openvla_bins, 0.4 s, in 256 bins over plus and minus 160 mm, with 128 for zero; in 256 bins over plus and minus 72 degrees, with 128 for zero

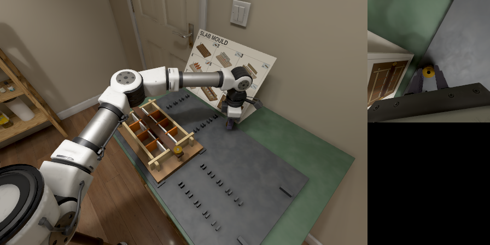R 198 4 741, 4 67 74, -14 74 -66, 27. Base. Camera 596, -4 -67 -74

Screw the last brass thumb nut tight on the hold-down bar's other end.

107 107 110 127 116 115 0 128 128 128
